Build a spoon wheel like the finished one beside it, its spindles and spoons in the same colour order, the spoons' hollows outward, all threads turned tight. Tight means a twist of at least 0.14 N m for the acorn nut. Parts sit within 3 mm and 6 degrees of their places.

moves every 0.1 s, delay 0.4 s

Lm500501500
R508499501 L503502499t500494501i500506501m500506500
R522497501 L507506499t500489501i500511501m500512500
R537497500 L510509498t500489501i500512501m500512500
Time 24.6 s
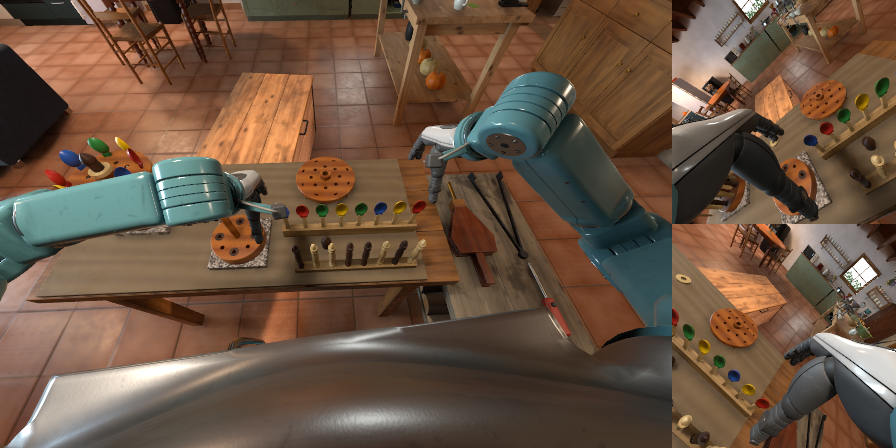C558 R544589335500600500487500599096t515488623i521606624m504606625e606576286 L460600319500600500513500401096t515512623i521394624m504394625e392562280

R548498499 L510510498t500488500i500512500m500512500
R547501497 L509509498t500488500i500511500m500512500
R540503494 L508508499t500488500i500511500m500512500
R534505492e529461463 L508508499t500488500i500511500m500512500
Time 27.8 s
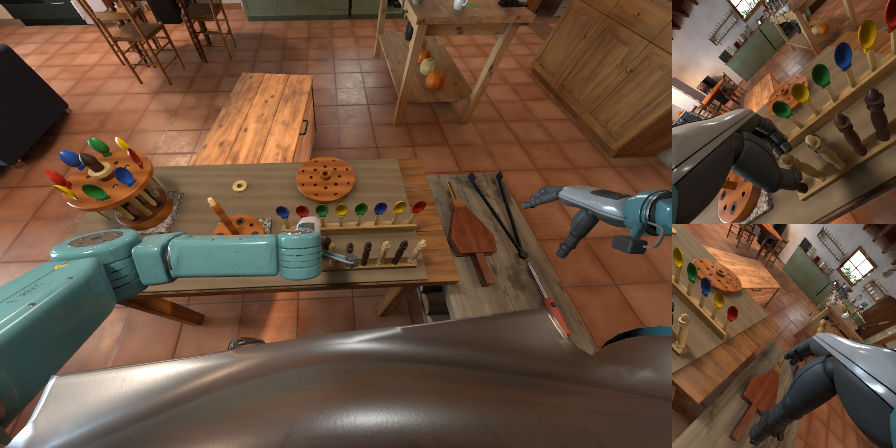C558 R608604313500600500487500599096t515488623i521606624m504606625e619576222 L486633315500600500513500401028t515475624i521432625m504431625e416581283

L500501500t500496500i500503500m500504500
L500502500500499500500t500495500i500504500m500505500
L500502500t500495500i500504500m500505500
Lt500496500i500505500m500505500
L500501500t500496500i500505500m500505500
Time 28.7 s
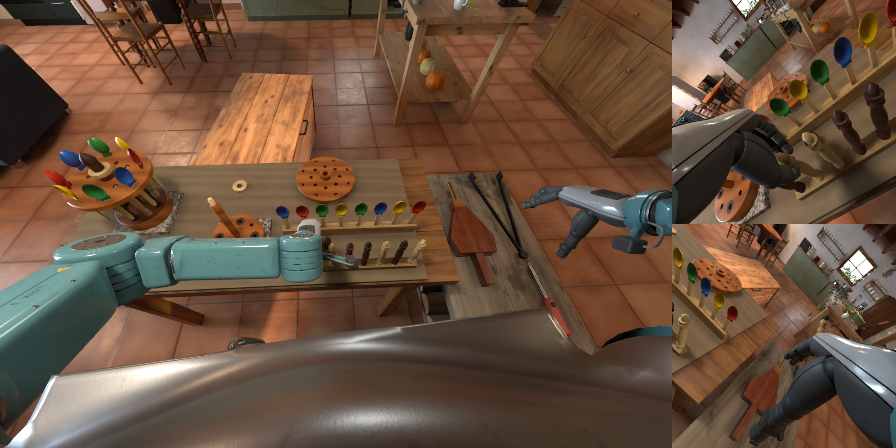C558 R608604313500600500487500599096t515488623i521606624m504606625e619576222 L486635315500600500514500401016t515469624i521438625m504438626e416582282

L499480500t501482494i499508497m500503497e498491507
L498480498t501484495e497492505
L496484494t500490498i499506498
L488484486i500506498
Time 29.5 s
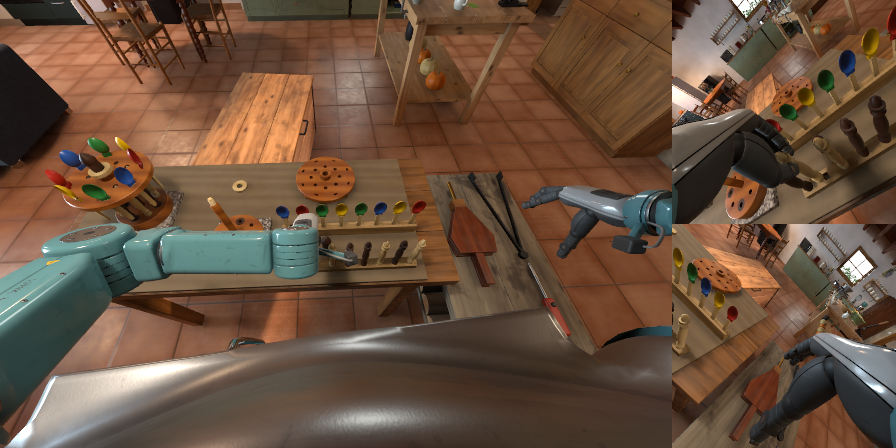C558 R608604313500600500487500599096t515488623i521606624m504606625e619576222 L485627313500600500514500401011t515467624i521441625m504440625e415579284

L450495507t501490497i499506498e452477476
L447497511e452475470
L446497512t501489497i500507498m500505498e455474466
L446497511501500500500t501487496i500508497e460473463
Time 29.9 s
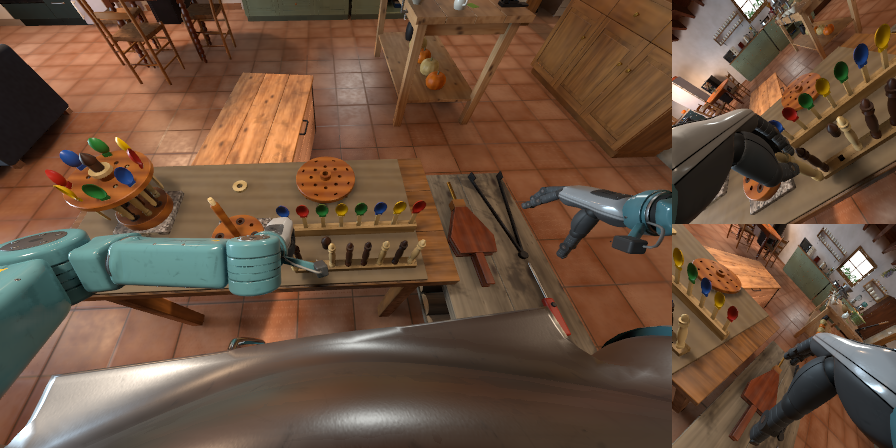C558 R608604313500600500487500599096t515488623i521606624m504606625e619577222 L471620307501600501514501401010t515466624i521441625m504440625e403576279

L446497510t501486495i499509497m500506498e464472461
R500500500 L447496511
L448497513
L454499518501500500500
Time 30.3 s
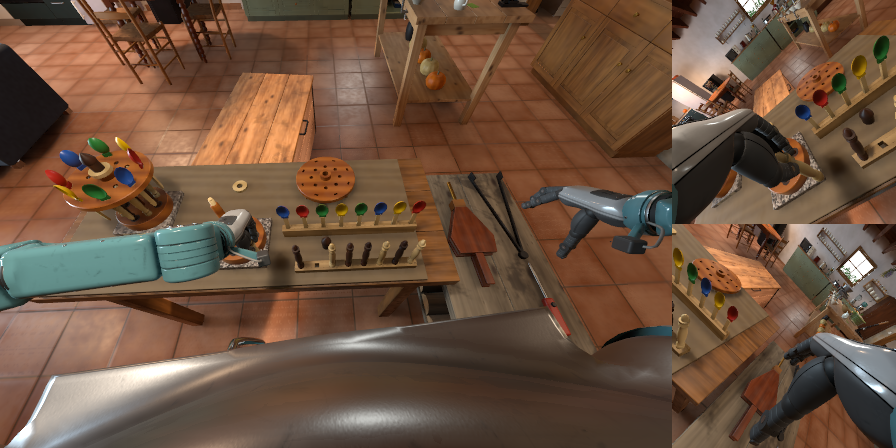C558 R608604313500600500487500599096t515488623i521606624m504606625e619576222 L449619311500600501514501401011t516466624i521441625m504440625e383566267

L463501523
L476504523
L488506518
L496504510t500489497i500508498m501505498
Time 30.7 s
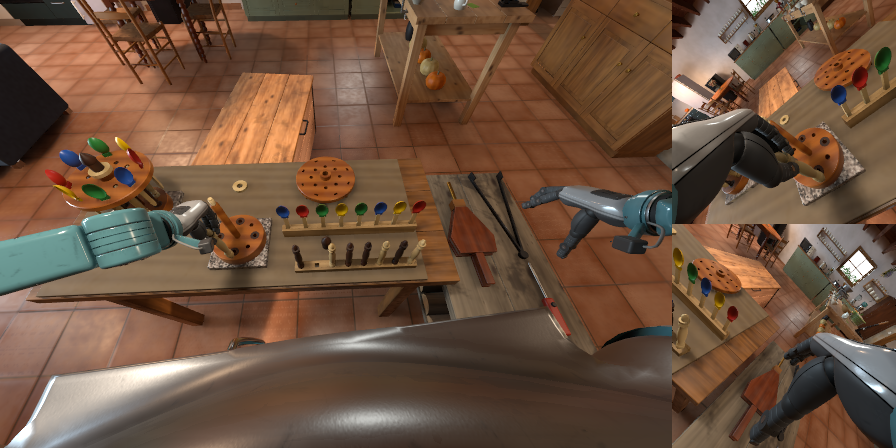C558 R608604313500600500487500599096t515488623i521606624m504606625e619576222 L427618316501600502514502401010t516466624i521441625m504440626e371555252

Lt500491498i500506498m501504498
hold
Lt500490497
L501501499m500504498
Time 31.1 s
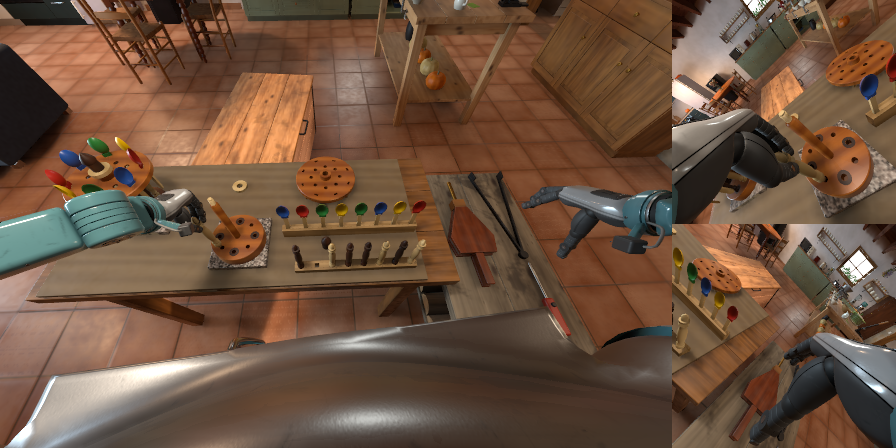C558 R608604313500600500487500599096t515488623i521606624m504606625e619576221 L418619325501600503513502401010t516466624i521441625m504440626e369552249

L501505500
L501510500499500500500
L501513500
L501513500
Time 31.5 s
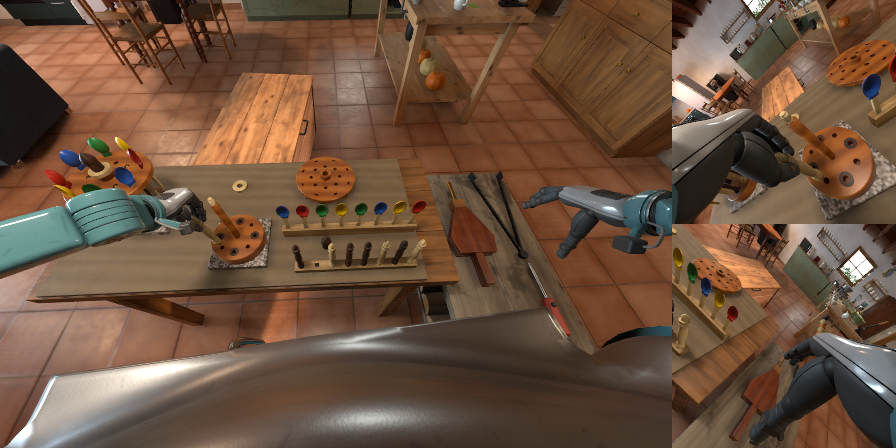C558 R608604313500600500487500599096t515488623i521606624m504606625e619576222 L417619325501600503514503401011t515467624i521441625m504440625e370553249

L500512500
L499510500
L500506500
hold
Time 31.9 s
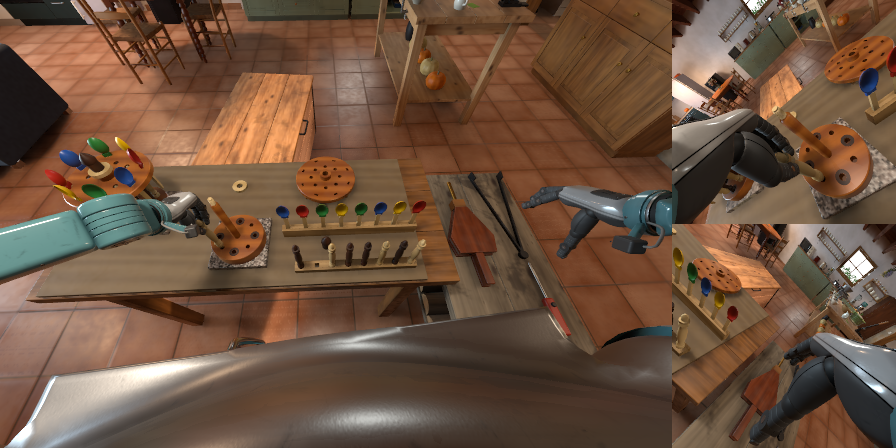C558 R608604313500600500487500599096t515488623i521606624m504606625e619576222 L418624325501600502513502401011t515466624i521441625m504440625e370554250

hold
hold
L500500500t500495499i500503499m500502499
Lt501500500i500500501m500501500
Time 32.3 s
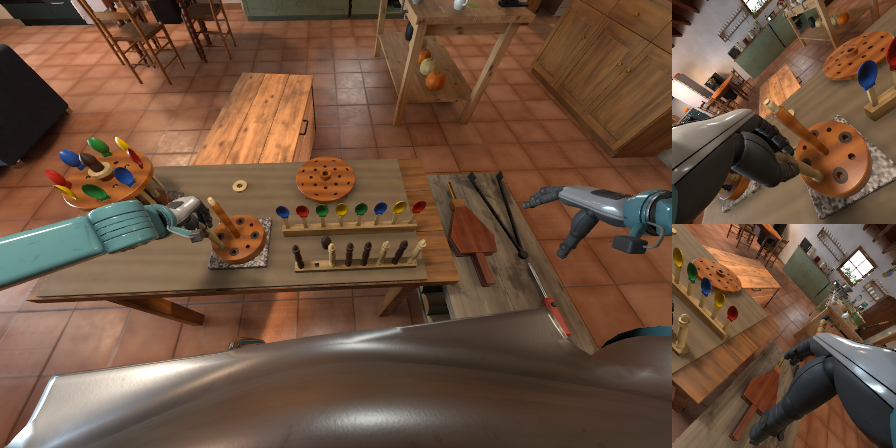C558 R608604313500600500487500599096t515488623i521606624m504606625e619576222 L418627325500600502513502401011t515466624i521441625m504440625e371556251

L499499500t500501500i500499500m500499500
L500497500t500502500i500499500m500498500
L500487500t500502500i500498500m500497500
L500477500t500502500i500497500m500497500e497489499
L500476497t500505500i500494500m500494500e496486498
L503479493t500505500i500494500
L510482487
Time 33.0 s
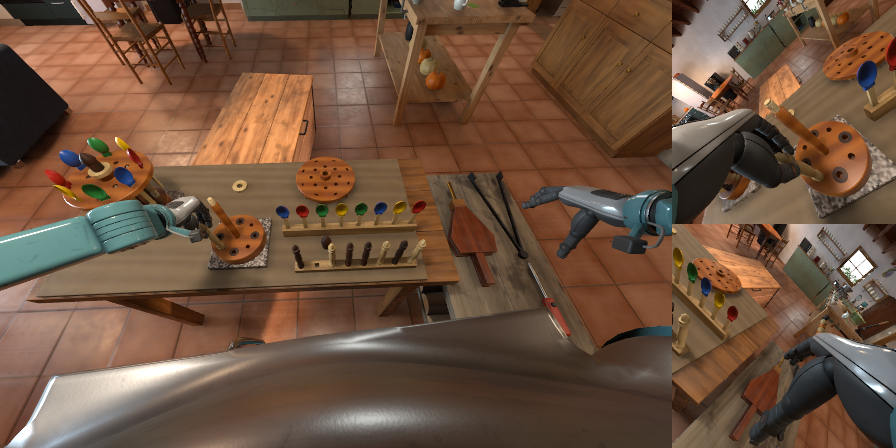C558 R608604313500600500487500599096t515488623i521606624m504606625e619576222 L418626325501600502514502401014t516468624i521439626m504439626e371556250

L518484481
L531491482
L541499486499500500500
L548507491
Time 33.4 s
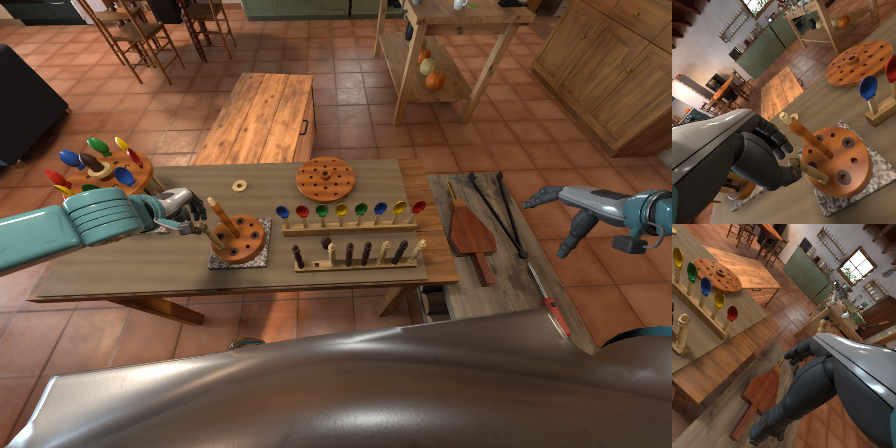C558 R608604313500600500487500599096t515488623i521606624m504606625e619576222 L418617324500600502513502401024t515473624i522434626m504433625e369551249

L552512494
L553514496e534527541
L553515498499500500500e539525540
L552516500e542526535
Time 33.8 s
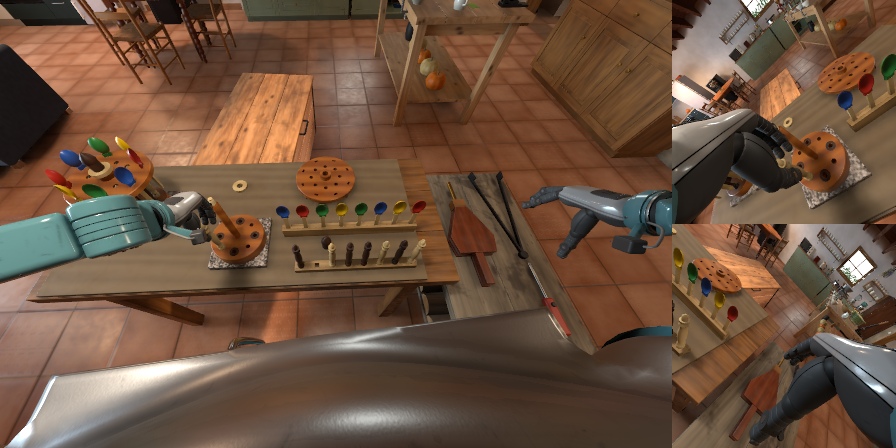C558 R608604313500600500487500599096t515488623i521606624m504606625e619576222 L430613317501600502514502401027t515474624i522432626m504432626e371553253

L551518500e544526529
L545518499e541523522
L537517499e535518515
L524516499
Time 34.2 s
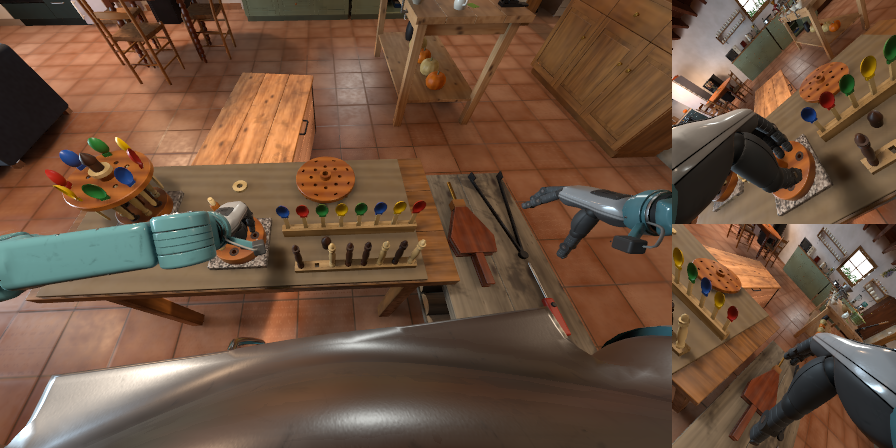C558 R608604313500600500487500599096t515488623i521606624m504606625e619576222 L452619315500600501514501401027t515474624i522432626m504432626e385565270

L512515500500500500500
L503518500
L501519500
L500512500
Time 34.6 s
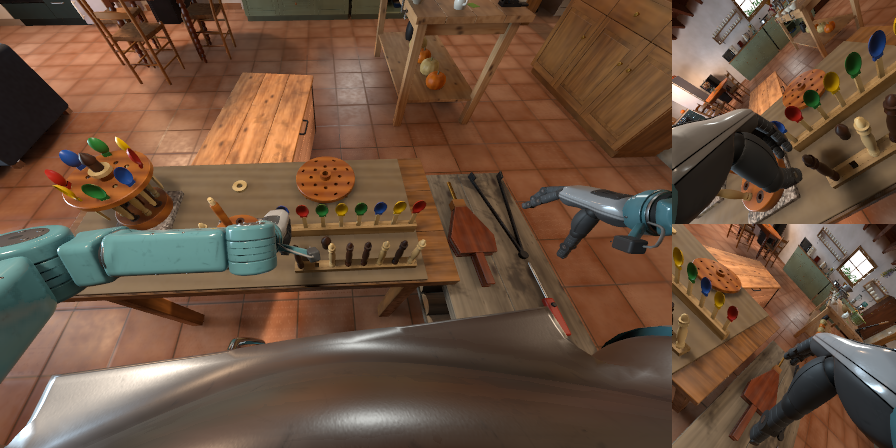C558 R608604313500600500487500599096t515488623i521606624m504606625e619576222 L471626314500600500514500401027t515474624i522432626m504432626e402574280

hold
hold
hold
L500501500t500496500i500504500m500503500
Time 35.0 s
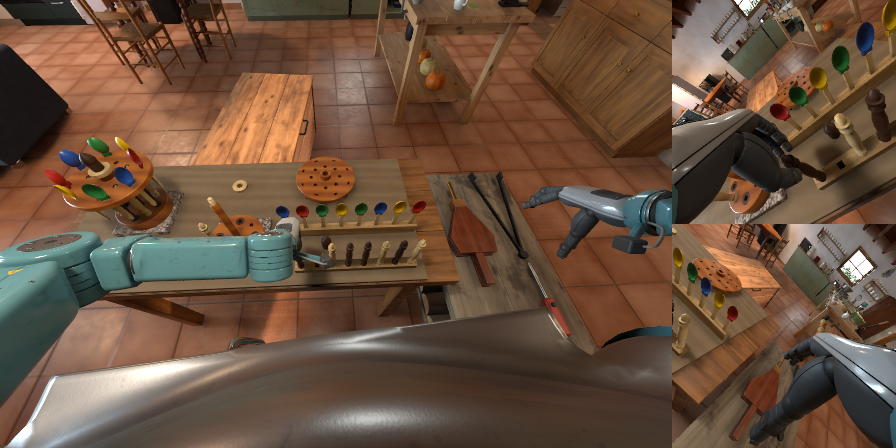C558 R608604313500600500487500599096t515488623i521606624m504606625e619576222 L475633315500600500514500401027t515474624i522432626m504432626e405578279

Lt500494500i500506500m500506500
L500502500t500494500i500506500
Lt500495500i500506500m500506500
L499501500t500496500i500506500m500506500
Lt500496500i500507500m500506500
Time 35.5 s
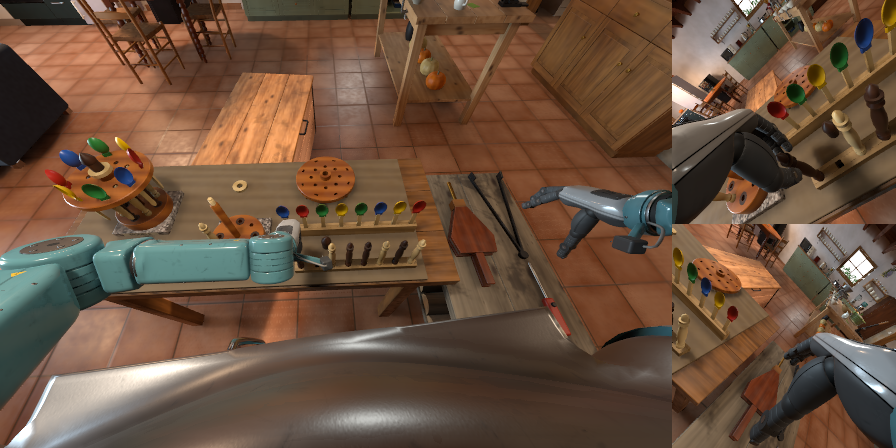C558 R608604313500600500487500599096t515488623i521606624m504606625e619576222 L475635315500600500514500401026t515474624i522433626m504432626e405579279

Lt500497499i499503499m500501499
L500499500t501490496i499505497m500502498
L500490500t501484494i499508496m500503497
L500480500500501500500t501484494i499510496m501505497
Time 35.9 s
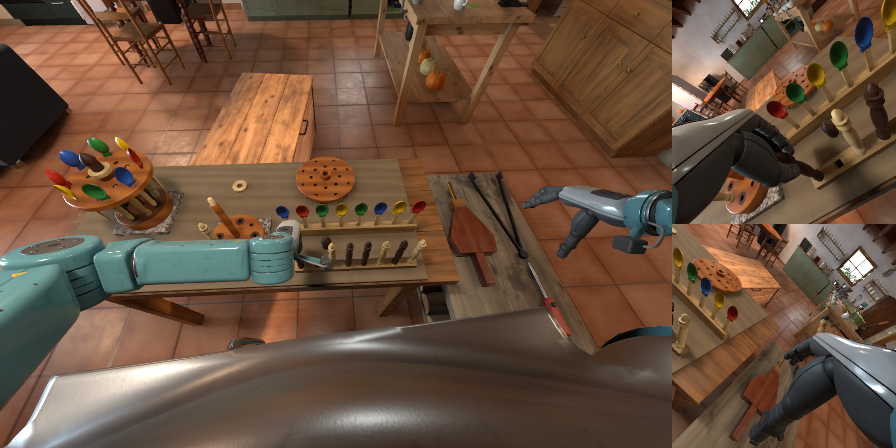C558 R608604313500600500487500599096t515488623i521606624m504606625e619576222 L475635315500600500514500401013t516468625i522440626m504440626e405579279

L499479502t501485495m501505498
L495484504e494489505
L486484511500502500500
L477481517500504500500t501486496
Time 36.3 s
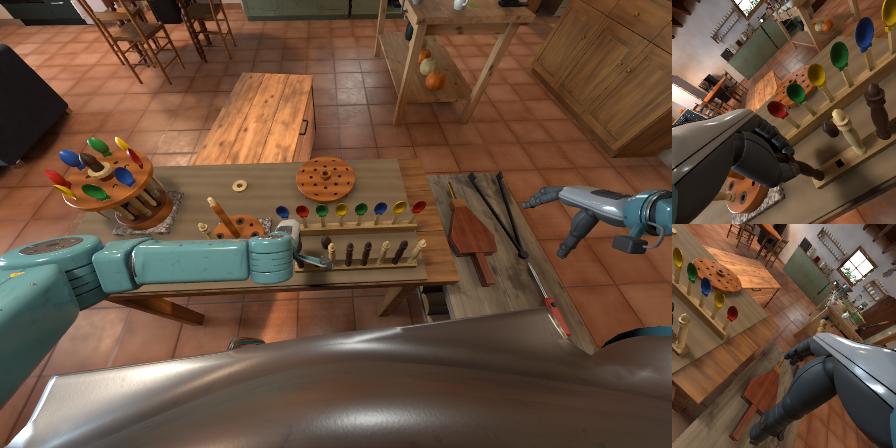C558 R608604313500600500487500599096t515488623i521606624m504606625e619576221 L474634314500600500514500401011t516466624i521441625m504440625e405579279

L469477523500506500500
L465475527500506500500
L463475528500507500500
L461475527500507500500
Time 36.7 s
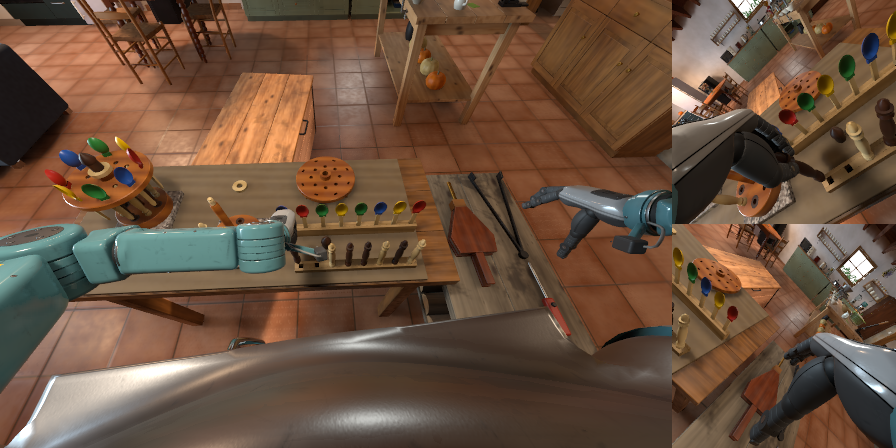C558 R608604313500600500487500599096t515488623i521606624m504606625e619576222 L472626317500600500512500401010t516466624i521441625m504440625e402574280

L459477526501507500500e474472484
L458479525501507500500
L456482524500507500500
L456485522500508499500
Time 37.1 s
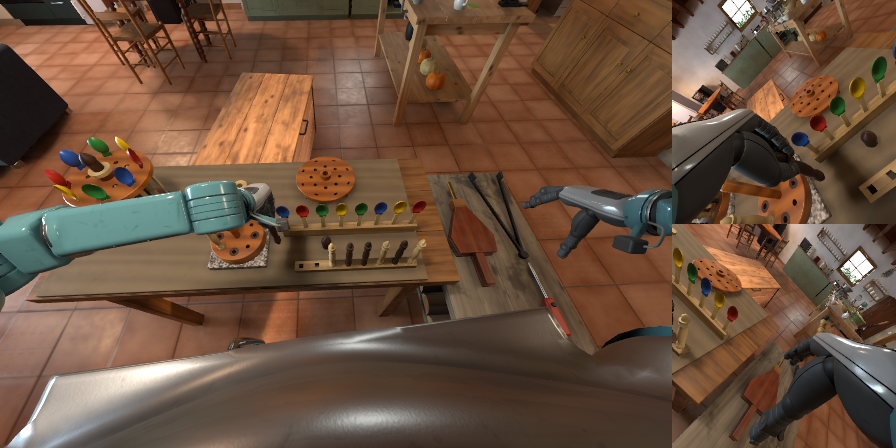C558 R608604313500600500487500599096t515488623i521606624m504606625e619576222 L458616327500600500503500400010t516466624i521441625m504440625e389563276

L458490517501510499500
L462497511501511500500
L467508501501511500500
L472518492501511500500
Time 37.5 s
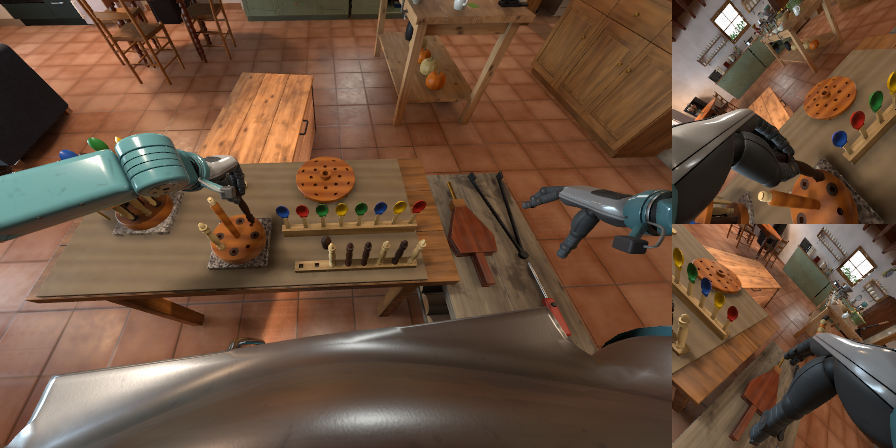C558 R608604313500600500487500599096t515488623i521606624m504606625e619576222 L440607338500600501492501400010t516466624i521441625m504440625e379552269

L475527483501510500500
L477531479500509500500
L483527482500507500500
L490520488500505500500
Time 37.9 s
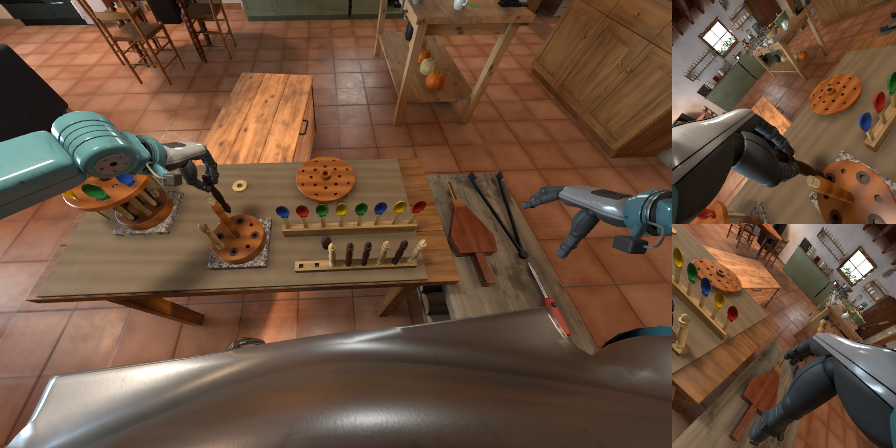C558 R608604313500600500487500599096t515488623i521606624m504606625e619576221 L424605343501600502477502403010t516466624i521441625m504440625e373549260

L496510494500503500500
hold
hold
L500500500
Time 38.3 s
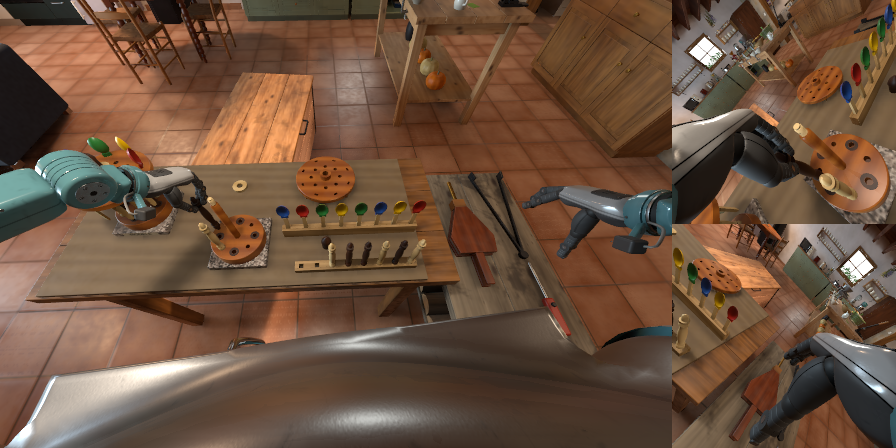C558 R608604313500600500487500599096t515488623i521606624m504606625e619576222 L414617335502600502465503406010t516466624i521441625m504440625e370550251

L500501500
L501505500500500502500e501498504
L502510500499500503500
L502512500
L501513500
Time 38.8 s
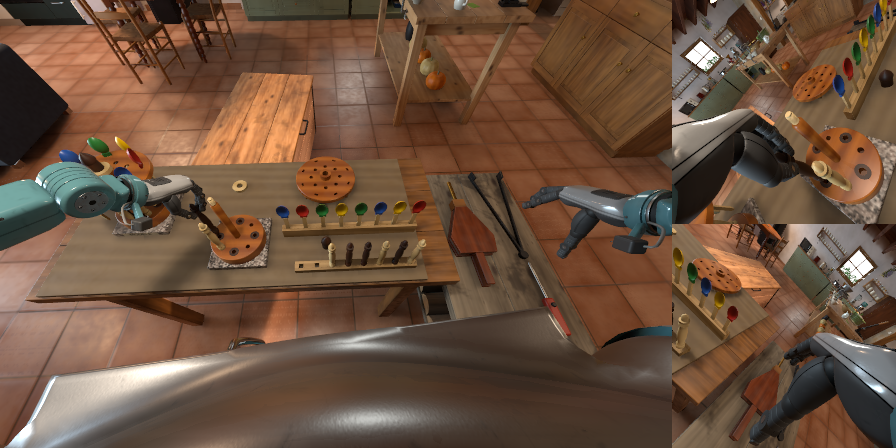C558 R608604313500600500487500599096t515488623i521606624m504606625e619576222 L413619334502600502462503407010t516466624i521441625m504440625e369550250

L500512500
L500510500
L500506500
hold
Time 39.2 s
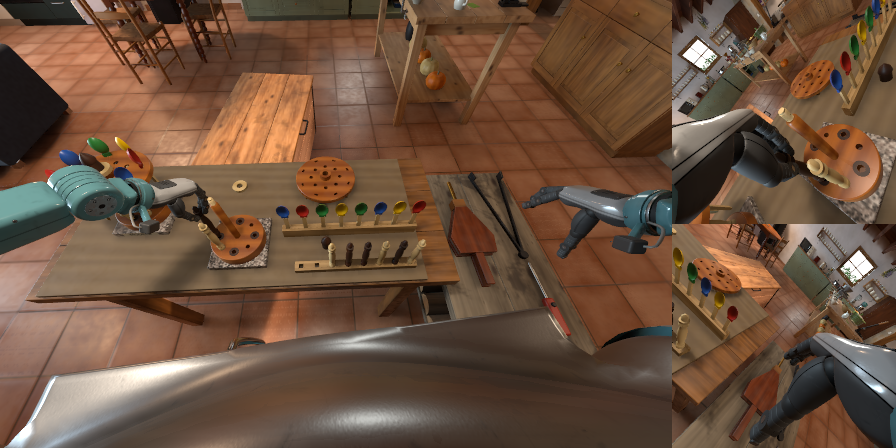C558 R608604313500600500487500599096t515488623i521606624m504606625e619576222 L413623334499600501462501407010t516466624i521441625m504440625e370551252

hold
Lt500489497i500508498m500504499
L500499500t500496499i500503499m500501499
Lt500501500i500499500m500499500
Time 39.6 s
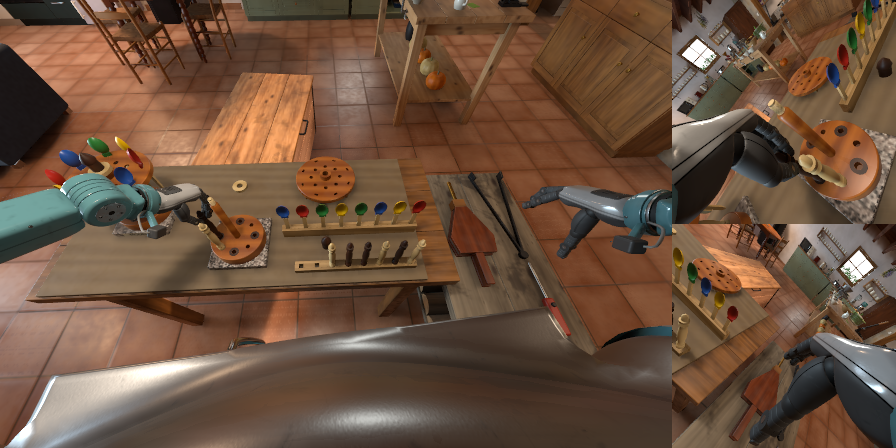C558 R608604313500600500487500599096t515488623i521606624m504606625e619576222 L414627334499600501462501407010t516466624i521441625m504440625e371552253

L500497500t500501500m500499500
L500485500t500502500i500498500m500498500
L500471500t500502500i500498500m500498500
L503459501t500505500i500493500m500494500
L509455501500501500500t500505500i500493500
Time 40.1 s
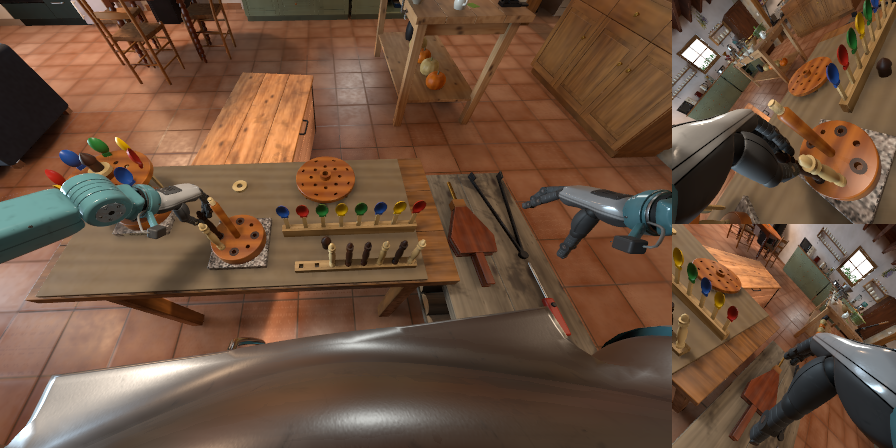C558 R608604313500600500487500599096t515488623i521606624m504606625e619576222 L414627334499600501462501407012t515467624i521440626m504439625e371552253

L517460501t500504500
L526470501499502500500
L538483499499503500500
L548494496500503500500t500501500
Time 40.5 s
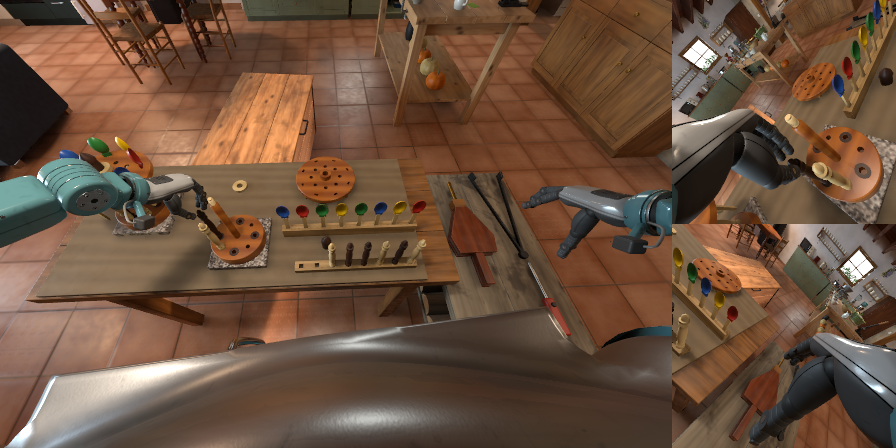C558 R608604313500600500487500599096t515488623i521606624m504606625e619576222 L414616334499600502462501407019t515470624i521437626m504436625e369548251

L554503493500503500500e514508527
L555509490500503499500e516509528
L555513488500503499500
L554515487499503500500
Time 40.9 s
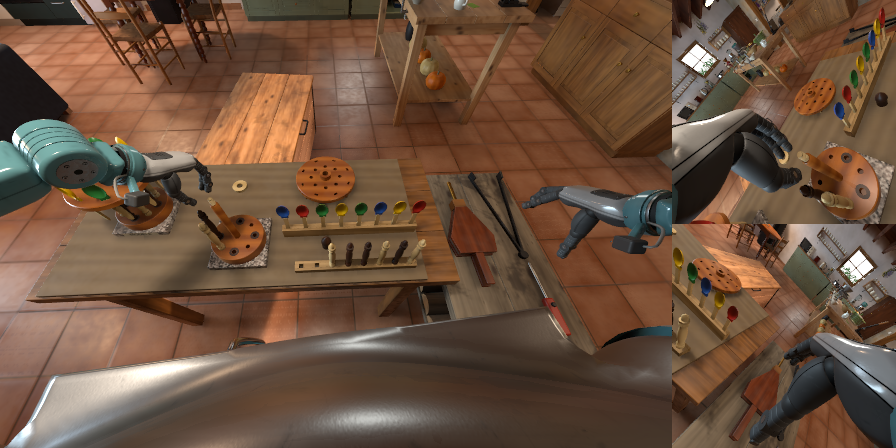C558 R608604313500600500487500599096t515488623i521606624m504606625e619576222 L425603334499600501459500409027t515474624i521432626m504432625e370546255

L553516487499503500500
L553517486
L552519485
L551521485500501500500
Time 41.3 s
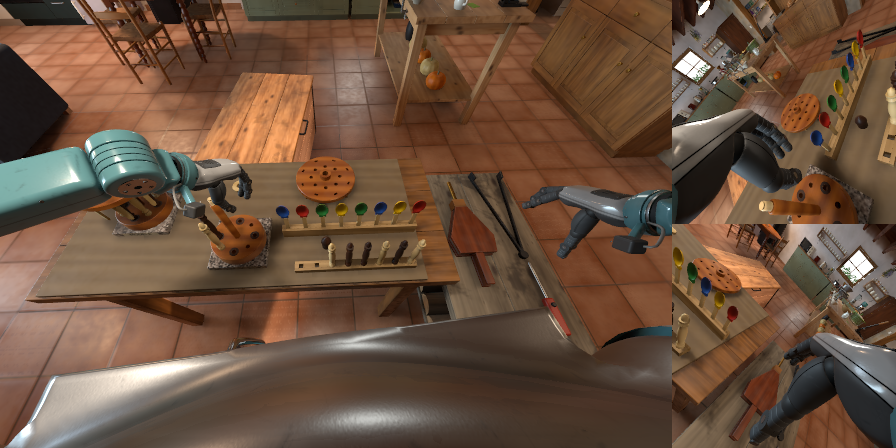C558 R608604313500600500487500599096t515488623i521606624m504606625e619576222 L448606330500600501456501410027t515474624i521432626m504432625e377550266

L549523485500502500500e537523519
L548525485500502499500e538523515
L544524485500502499500e536523511
L537522487e532521507
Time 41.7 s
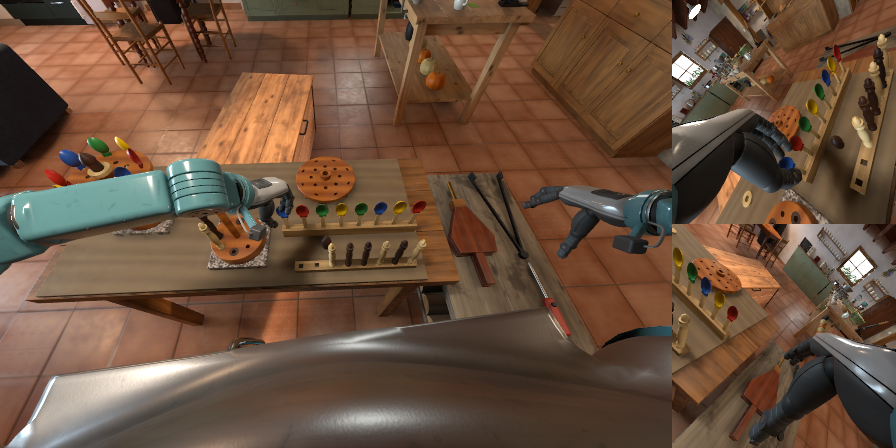C558 R608604313500600500487500599096t515488623i521606624m504606625e619576222 L470613324499600500453500412027t515475624i521432626m504432625e390560278

L524519492501501500500
L513517496
L504518498500501500500
L501519499
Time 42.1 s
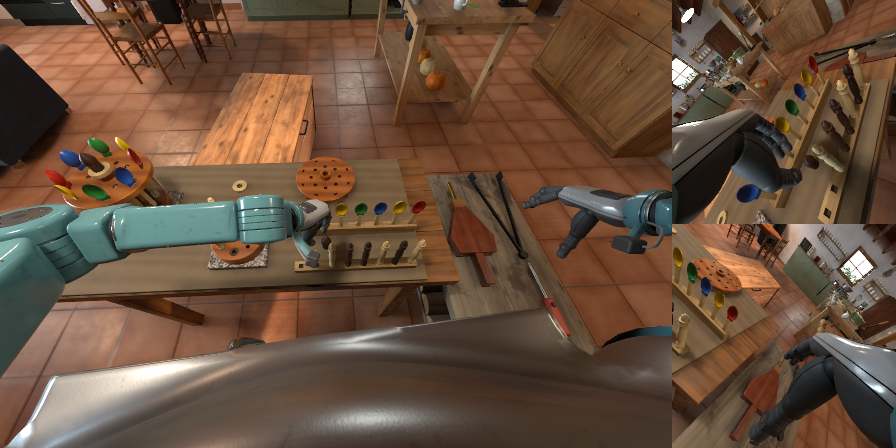C558 R608604313500600500487500599096t515488623i521606624m504606625e619576222 L491623318500600500451500413027t515475624i521432626m504432625e406570285

L500513500
L500505500
hold
hold
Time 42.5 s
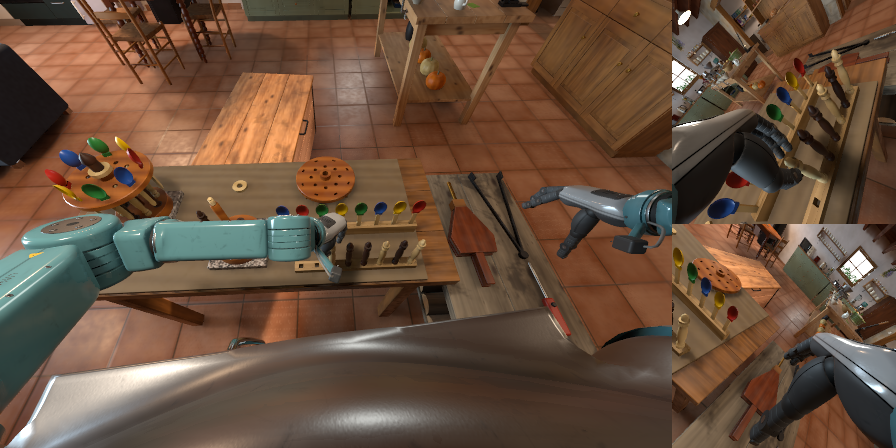C558 R608604313500600500487500599096t515488623i521606624m504606625e619576222 L498631315500600500450500413027t515475624i521432626m504432625e412576285

Lt500495500i500506500m500505500
L499501500
L499502500t500495500i500506500m500506500
Lt500496500i500506500m500506500
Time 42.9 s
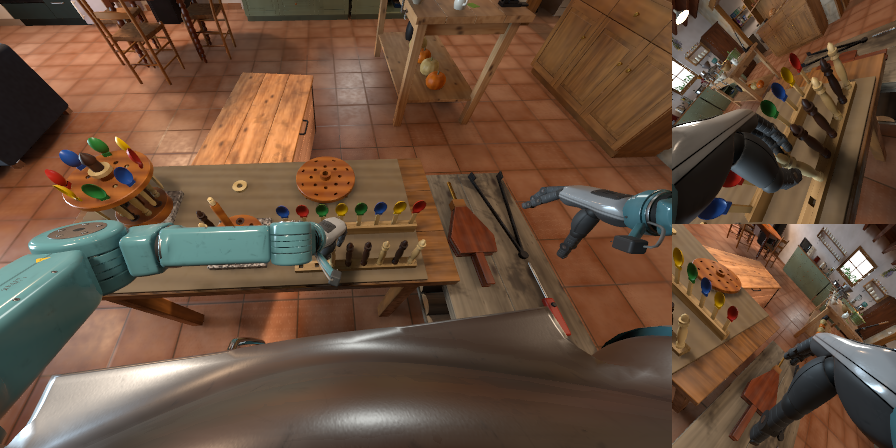C558 R608604313500600500487500599096t515488623i521606624m504606625e619576222 L498634315500600500450500413027t515475624i521432626m504432625e413577284

Lt500496500i500506500m500506500
Lt500501500m500506500
Lt500497499i499504499m500501499
L500499500t501490497i499506497m500502498
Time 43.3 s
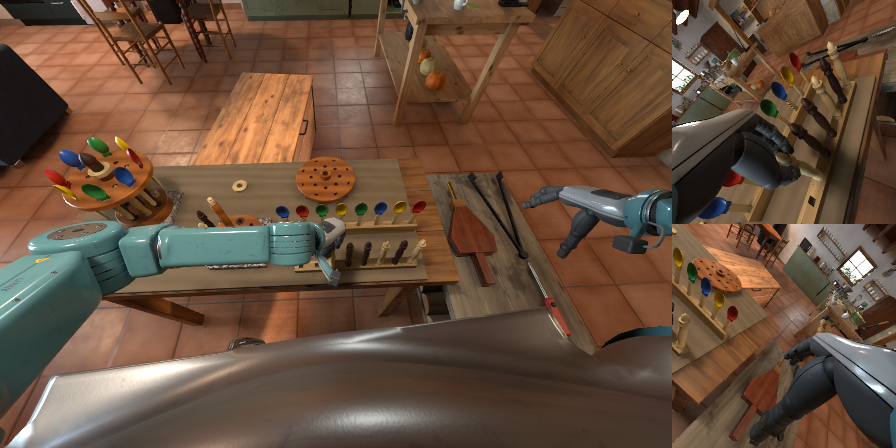C558 R608604313500600500487500599096t515488623i521606624m504606625e619576222 L497635315500600500450500413016t515469624i521438626m504438626e412578284

L500490500t502483495i499509496m500502498
L499481501t502482494i500510496m500504498
L498480502t501489497i500507498m501503499
L494485503500501500500e493488504
